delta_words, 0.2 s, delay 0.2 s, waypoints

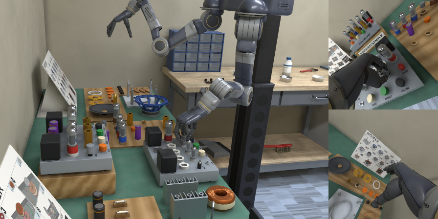R -231 220 1858, 0 100 0, -97 0 -25, 96, tips 15 -12 123, 21 106 124, 4 106 125, -13 107 122, -28 104 102. L 108 519 1177, -4 100 -2, 97 5 25, 9, tips 14 -35 123, 25 -59 125, 4 -59 124, -10 -42 56, -22 -42 51. Base. Camera 595, 2 33 95, 100 -6 0

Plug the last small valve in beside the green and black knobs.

R left 1 near 1t500500500 L right 1 down 14 away 3 tipaway 1 tipright 1 close 9t505472488i496514495m501513494r500501501l500500500 B500500500
